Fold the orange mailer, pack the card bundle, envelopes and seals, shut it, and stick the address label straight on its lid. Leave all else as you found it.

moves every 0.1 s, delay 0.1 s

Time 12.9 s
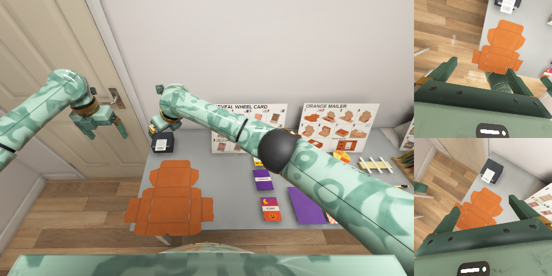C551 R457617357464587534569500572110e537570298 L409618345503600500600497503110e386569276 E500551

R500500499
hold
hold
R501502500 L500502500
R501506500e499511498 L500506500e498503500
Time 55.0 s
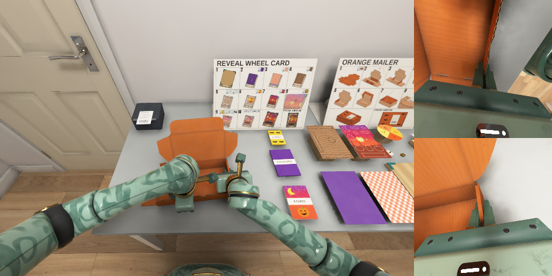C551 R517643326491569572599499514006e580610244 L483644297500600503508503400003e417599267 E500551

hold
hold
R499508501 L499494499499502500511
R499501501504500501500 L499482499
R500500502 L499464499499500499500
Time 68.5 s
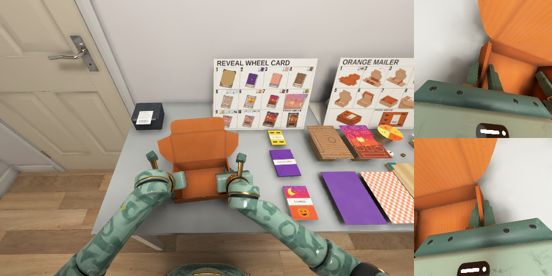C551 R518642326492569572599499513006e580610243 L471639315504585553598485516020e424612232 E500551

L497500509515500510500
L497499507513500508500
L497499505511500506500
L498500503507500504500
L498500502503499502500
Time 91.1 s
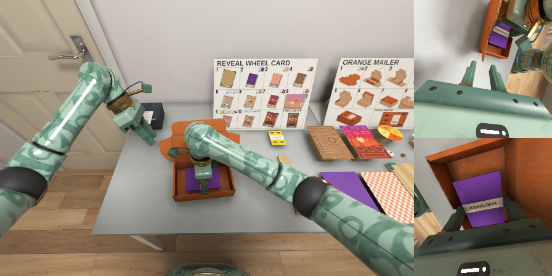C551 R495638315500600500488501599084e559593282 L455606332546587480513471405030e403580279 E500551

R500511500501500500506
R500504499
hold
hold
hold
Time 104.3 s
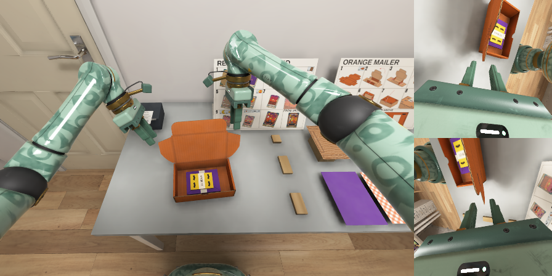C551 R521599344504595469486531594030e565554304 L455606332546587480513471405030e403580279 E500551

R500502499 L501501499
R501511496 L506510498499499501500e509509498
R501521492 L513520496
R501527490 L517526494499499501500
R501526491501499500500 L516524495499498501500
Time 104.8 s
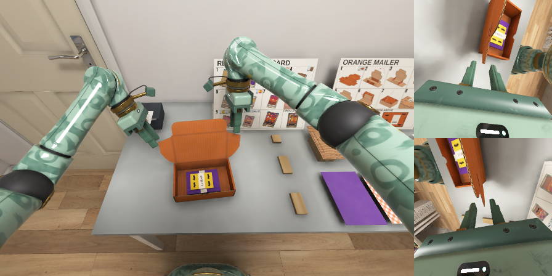C551 R522604342504595469486531594030e566557303 L458610332545587479514471405030e406583279 E500551

R501517494 L509515497
L504505498
hold
R500499500500500500470 L500500499500500500470
hold
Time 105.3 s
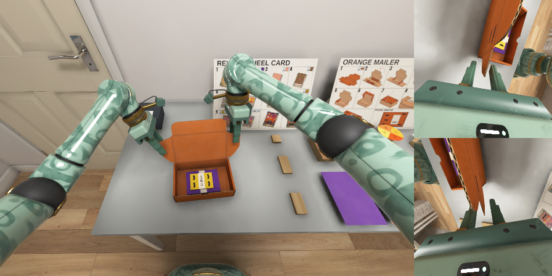C551 R522611340504595470485530594030e567563301 L462617330545587479515470406030e410587277 E500551

hold
L500499500
hold
hold
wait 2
L500499499
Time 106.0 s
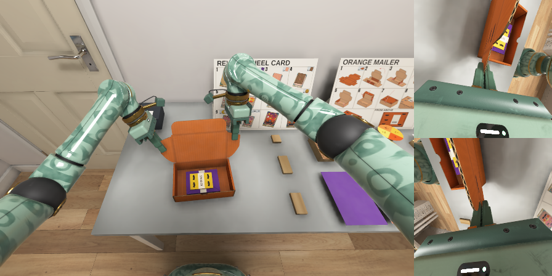C551 R522611340504595470485530594001e567563301 L462617330545587479515470406001e410587277 E500551

hold
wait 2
R500499498502506499500 L502499499501495501500
R500499496503512498500 L503499499503490502500
R500499495504516498500 L505498498505487502500
R499499495505518498500 L506499498505485502500e500512486
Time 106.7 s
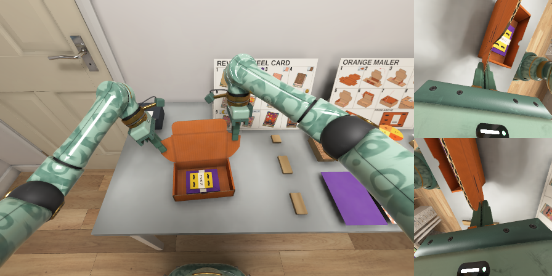C551 R522611339503596473496527596001e569563301 L462616330544589486524473407002e409588276 E500551

R499499496505518499500 L508499499505484502500e502513486
R499500495505518499500 L509500499505484502500e502512487
R499500495505519499500 L509500498506484502500e502511487
R498500495506519499500 L509500498506484502500e503511487
R499500496506519499500 L509500498505484502500e504510488
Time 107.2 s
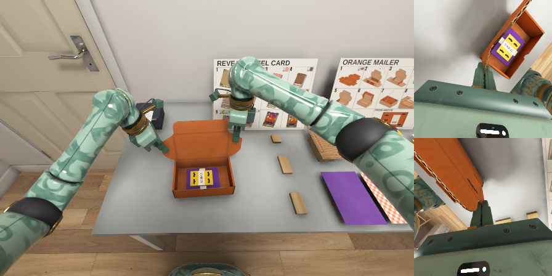C551 R523610337501598482528517594001e577563300 L464616330539592507552484416002e409593270 E500551

R499500496505518500500 L509500498505485502500e505510490
R499500496505518500500 L508500497505485502500
R499500495505518499500 L507500497505485502500
R500499496506519499500 L507500498506485502500
R500500496506519499500 L507500498506485502500
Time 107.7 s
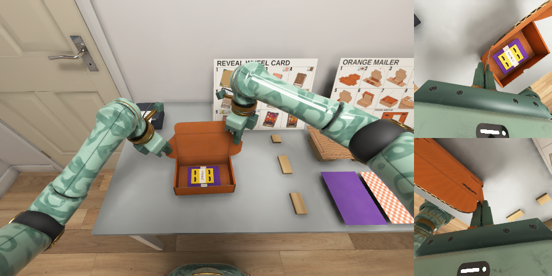C551 R523610335500600492557507582001e582563299 L467616329530592525574494433001e410597265 E500551

R500500496506518500500 L507501499506485501500
R499501496506517501500 L507502500507485500500
R498502497506518502500 L508503500507485499500
R498502497507518503500 L508503500507485498500
R497503497507517503500 L508504500508486497500
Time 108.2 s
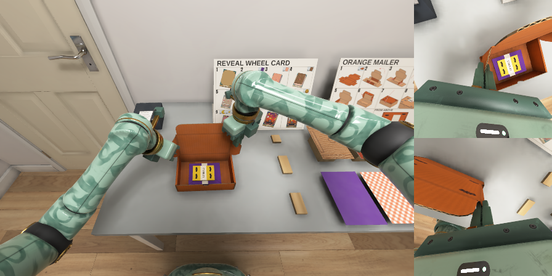C551 R523610334498600504581499559001e587562297 L470616329519588543590502456001e414602260 E500551

R497503497507517503500 L508504500508486497500
R497503496506517504500 L508504500507485497500
R498503496506517504500 L509504501507485497500
R498503497506516504500e504508494 L509504500507486497500
R498503496506516504500 L508504500507486497500
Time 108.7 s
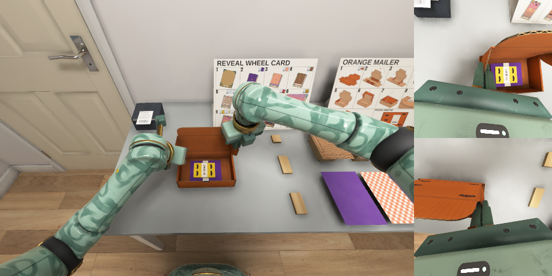C551 R522612332497598519595497531001e591564295 L473618329508580559598503483002e421607253 E500551

R498503496506517504500 L507504499507486497500
R498503496507517503500 L507505499508487497500
R499505495509513503500 L505507499511492498500
R500508494512509502500 L503510498514497499500
R500510492515505501500 L501511496516500500500
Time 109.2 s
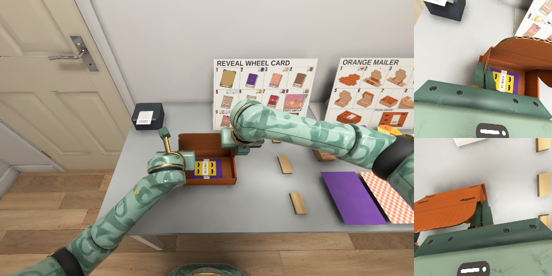C551 R522614330499594535600500504001e592567293 L476620329497568573600500505002e426610248 E500551

R500511491517502501500 L500512496516501501500
R501512491517500500500 L500512497516501501500
R501512491517499500500 L501512496515501501500
R501510491515500500500 L501510496513502500500
R501508492512500500500 L501508496510501500500
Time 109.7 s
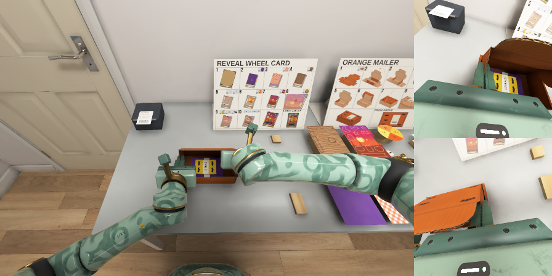C551 R522619326499578563600501501001e595576286 L476625328497543590600500503002e416609242 E500551

R500505495507500500500 L500505498505500501500
L500503499501500501500
hold
hold
R500500499500499500511
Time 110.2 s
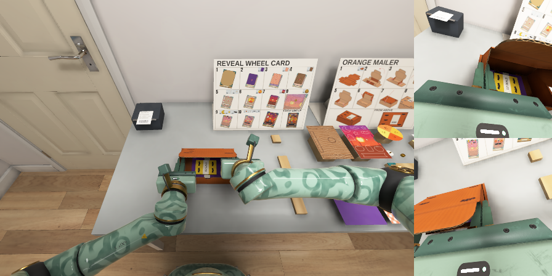C551 R522621325499572570600501500001e595580283 L476626327498535594600500502001e414608240 E500551

hold
hold
hold
R500498499
R501490491
R501481481499499498503
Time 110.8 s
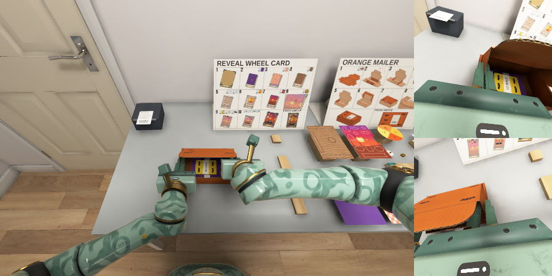C551 R522621324498572570600501501012e596580283 L476626327498535594600500502001e414608240 E500551

R500477478498495495500e499499502
R499477482496490492505
R499479488495487489500
R498483491494486488503
R497485493494486488500
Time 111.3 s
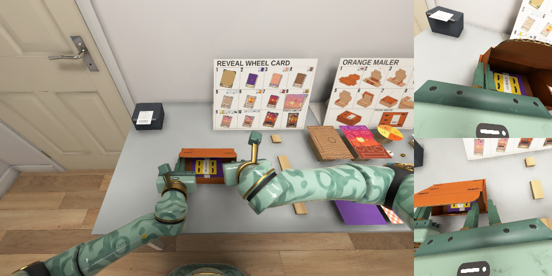C551 R523610315498575566599491514020e595578284 L476626327498535594600500502001e414608240 E500551

R498485494494485488504
R499485494494485488500
R498485493494486488505
R496487496495486489500
R494489499495485489504
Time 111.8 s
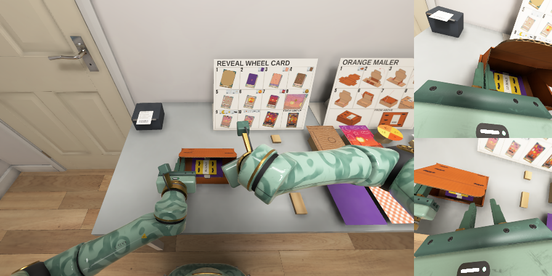C551 R522602312498582558588473540032e593571291 L476626327498535594600500502001e414608240 E500551

R492492504496484490500
R489493508497483491504
R487495510497483491500
R487495511497483491505
R487495510497483491500
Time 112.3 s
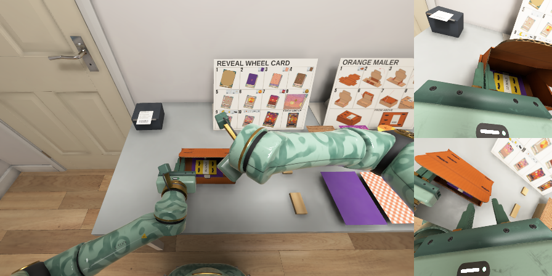C551 R517598314498586552566462565040e588566295 L476626327498535594600500502001e414608240 E500551

R488495510497483491504
R488496510497484491500
R488496510497484491504
R487495510498483491500e486501504
R487495511498483491507
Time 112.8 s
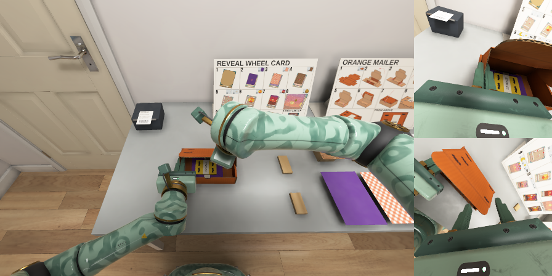C551 R510596319498589546536458583053e582564299 L476626327498535594600500502001e414608240 E500551

R488495510497483491500
R488497510497484492500
R487505510498487493500
R488515508499490495500
R491519503501494498500
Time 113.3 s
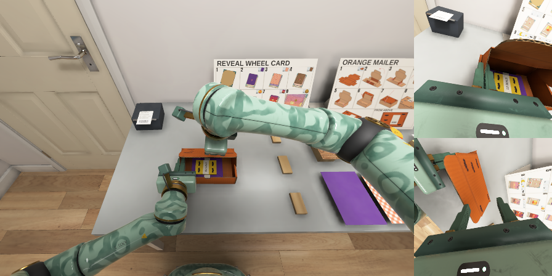C551 R503595324499591541504459591060e574564300 L476626327498535594600500502001e414608240 E500551

R495519497503498500500e496521491
R498520493506500500500e499522489
R500522493509501500500
R500523497511501500500 L500500500
R501520500510500500500
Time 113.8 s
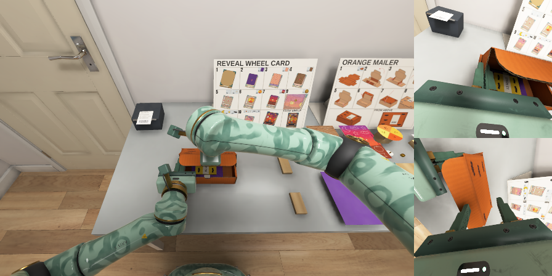C551 R501605324499588547499453588059e571574296 L476626327498535594600500502001e414608240 E500551

R501513501507500500500
R500505499
R500493496499500500500
R500485493496500501500 L500500500499500500513
R500487495
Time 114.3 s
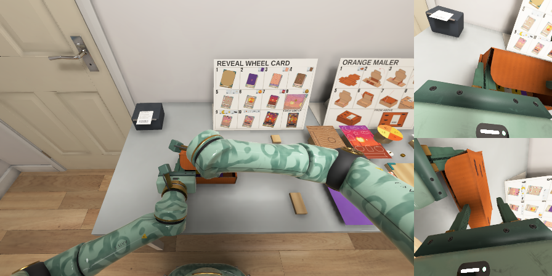C551 R501610323500583555498445583060e572578293 L476626327498536593600500502001e414608240 E500551

hold
hold
L500499497e499500502
L500497486e496500494
L498494474e493501485
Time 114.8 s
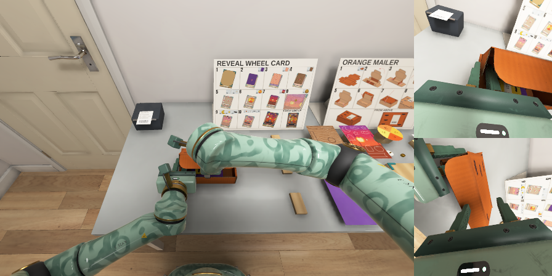C551 R501606322499585553499447585060e572577294 L476626326498536593600500502014e414608240 E500551

L494493467498501501500e489499479
L486493470495500501500e485496479
L474494482489500501500e479492486
L466496496484500500503e476489497
L468496509481500500500e483491508
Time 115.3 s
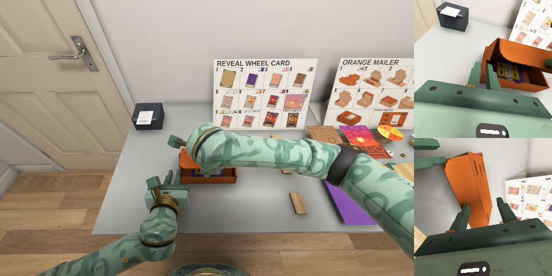C551 R501606322499585553499447585060e572577294 L471623313498544590600501501014e407606232 E500551

L475495517480499500508e494495517
L482497523480500499500
L487500526480501498514
L494504529481501496500
L500507531482502494516
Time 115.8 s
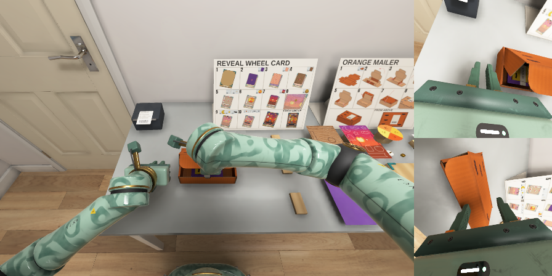C551 R501606322499585553499447585060e572577294 L458622322500572570600499501018e403603241 E500551

L504509533482502493500
L504510533482502493506
L505509532482502493500
L505508532482502493506
L504508532482502493500
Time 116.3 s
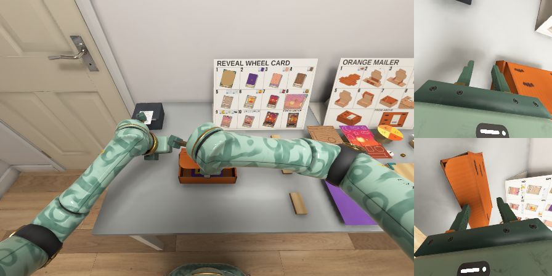C551 R501606322499585553499447585060e572576294 L459627339512589543599487499040e411600260 E500551

L506508531483502493510
L517510526483503493500
L530511519485503494511
L543512508488502496500
L551513499491502498513
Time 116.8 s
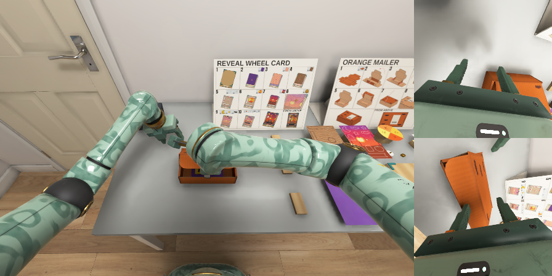C551 R501606322499585553499447585060e572576294 L467632354525596513597474501067e425590280 E500551

L554513494493502499500
L551512492493502499500
L535508487492502499500
L517504483491503499500
L505501487494502500500
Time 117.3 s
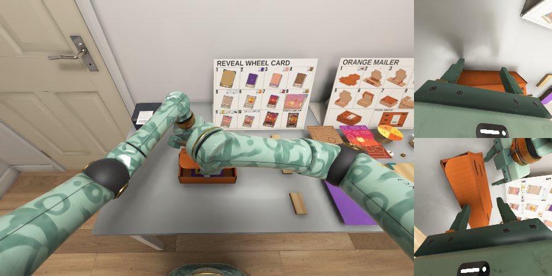C551 R501606322499585553499447585060e572576294 L491638351529596496596472501080e444584288 E500551

L502500494
hold
hold
R499508502502500500500 L499499498
R499517503504500500500 L498499496499499500500
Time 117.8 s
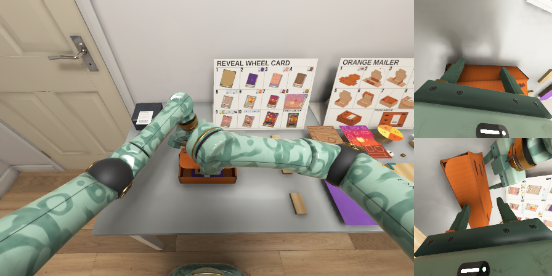C551 R501606322499585553499447585060e572577294 L492639348528595491596472501080e446584288 E500551

R499520502505500500500
R500519501505499500485
R500520498505499500500 L500500499
R501523496504500500488
R501524494
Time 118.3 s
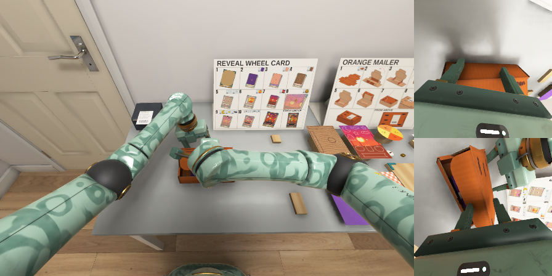C551 R500616322498580559499441580045e573582291 L492638347529595490596472502080e445585287 E500551

R500522494502500499490
R500520493
R500516493
R500510495
hold
